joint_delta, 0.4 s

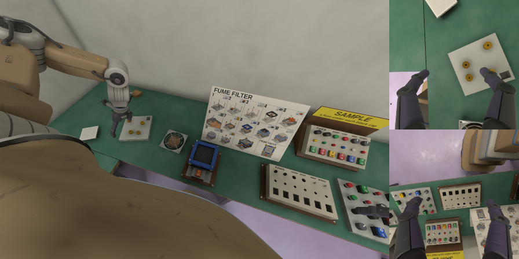R joints 146 60 -129 135 -79 25 69, 271 -363 313, 0 0 -100, 0 100 0, 126, tips 0 -74 146, 0 74 147. L joints 106 64 -138 108 -75 -12 -38, 248 538 123, -16 34 -93, 98 17 -11, 104, tips 0 61 146, 0 -60 147. Torso joints 592. Base. Head 28 55. Camera 79 35 651, 50 27 -82, 47 -88 0

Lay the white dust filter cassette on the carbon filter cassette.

R497500502499499499500500i500500500 L400594559271515482389501t500500500i500500500 B500500500
